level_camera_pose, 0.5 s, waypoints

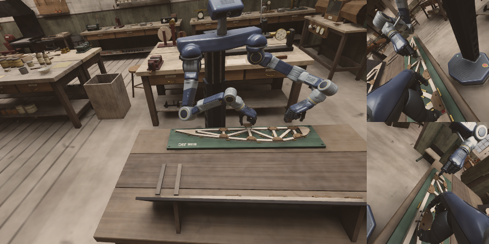R 317 730 950, 0 100 0, 100 0 -8, 34, tips 15 13 124, 15 79 125, 7 45 63, -10 43 56, -22 42 51. L 579 717 934, 0 100 0, 99 0 -11, 43, tips 15 -7 124, 15 -87 125, 6 -43 74, -10 -41 66, -22 -39 59. Base. Camera 807, -6 58 81, 99 10 0
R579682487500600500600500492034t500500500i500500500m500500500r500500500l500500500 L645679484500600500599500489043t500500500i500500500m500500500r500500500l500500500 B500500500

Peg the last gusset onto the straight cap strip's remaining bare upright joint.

R582686489500600500600500491019t501515498i502485498r500499502l501500500 L644679483500600500599500489043m500500499 B500500501
